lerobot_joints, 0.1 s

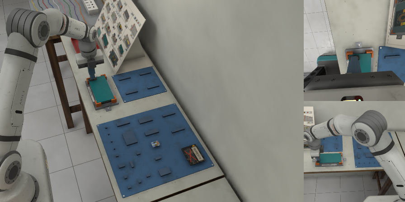R joints -53 42 87 0 51 -39, 424 483 47, 0 0 -100, 100 3 -1, 0. Torso joints 440. Camera 291 -598 965, 26 66 -71, 94 -35 2
{"j1.pos": -52.9, "j2.pos": 42.3, "j3.pos": 87.4, "j4.pos": 0.1, "j5.pos": 50.7, "j6.pos": -38.9, "grip.pos": 0, "t1.pos": 439.8}

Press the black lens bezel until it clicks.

{"j1.pos": -52.9, "j2.pos": 42.3, "j3.pos": 87.6, "j4.pos": 0.1, "j5.pos": 50.5, "j6.pos": -39.0, "grip.pos": 0, "t1.pos": 439.8}
